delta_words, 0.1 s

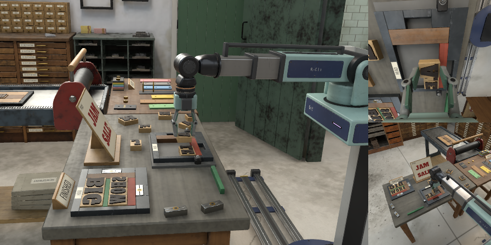R 13 462 1254, 0 100 0, 99 0 13, 47. Camera 1395, 1 32 95, 100 -3 0

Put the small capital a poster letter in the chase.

R down 9 close 11
